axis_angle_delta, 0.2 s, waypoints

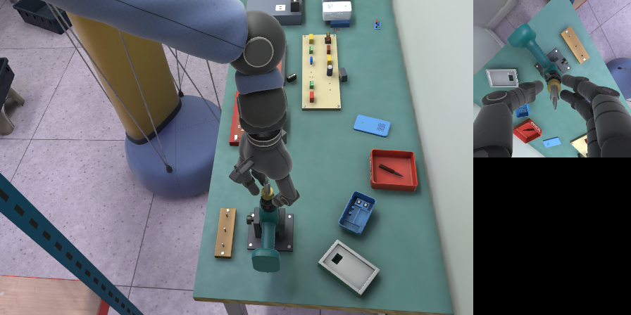R 855 -439 978, -1 0 -100, -98 20 1, 30, tips 0 -27 176, 15 25 178, -15 26 178. Base. Camera 1122 -799 1712, -41 43 -80, 81 57 -10

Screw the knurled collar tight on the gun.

position: 0.0 0.4 0.1; rotation: 0.01 -0.01 1.00 47.6; index: 0.0 0.0 0.0; middle: 0.0 0.1 0.0
base: 0.0 0.0 0.0
